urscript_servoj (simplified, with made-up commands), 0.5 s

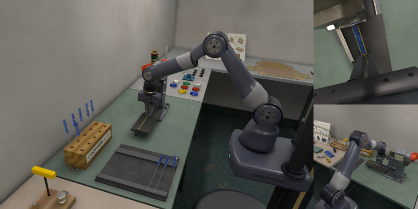R joints 6 51 66 0 63 86, 607 -59 57, 0 0 -100, -100 3 0, 11. Torso joints 462. Base. Camera 330 963 660, 20 -87 -46, -96 -26 6
servoj([0.1062, 0.8954, 1.1547, -0.0030, 1.0918, 1.5010])
rq_move(230)
set_torso([0.462])
set_base([0.000, 0.000, 0.0000])

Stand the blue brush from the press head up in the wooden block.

servoj([0.0928, 0.8910, 1.1556, -0.0032, 1.0958, 1.5144])
rq_move(255)
set_base([0.000, 0.000, 0.0004])
